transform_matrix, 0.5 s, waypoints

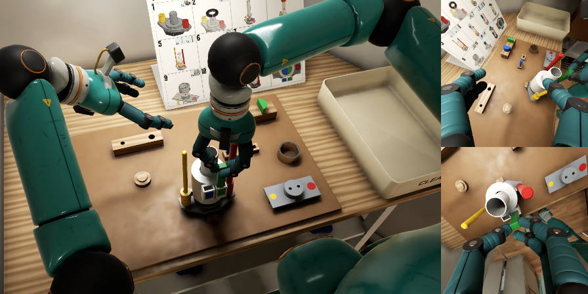R 393 -99 205, -2 4 -100, -79 -61 -1, 4, tips 0 -12 145, 12 14 147, -12 5 144. L 558 -74 257, -15 -73 -66, -98 18 3, 92, tips 0 56 146, 12 -54 147, -12 -54 147. Base. Camera 145 207 770, 39 -47 -79, -72 -69 6
right matrix: 0.609 -0.793 -0.018 0.393 -0.792 -0.609 0.042 -0.099 -0.044 -0.011 -0.999 0.205; gripper: 0.004; thumb: 0.000 -0.012 0.145; index: 0.012 0.014 0.147; middle: -0.012 0.005 0.144
left matrix: -0.096 -0.984 -0.150 0.558 -0.657 0.176 -0.733 -0.074 0.748 0.028 -0.663 0.257; gripper: 0.092; thumb: 0.000 0.056 0.146; index: 0.012 -0.054 0.147; middle: -0.012 -0.054 0.147
base: 0.000 0.000 0.000

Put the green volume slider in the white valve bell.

right matrix: 0.606 -0.795 -0.010 0.393 -0.794 -0.606 0.038 -0.099 -0.036 -0.016 -0.999 0.194; gripper: 0.000; thumb: 0.000 -0.004 0.142; index: 0.012 0.000 0.141; middle: -0.012 0.004 0.144
left gripper: 0.093; thumb: 0.000 0.056 0.145
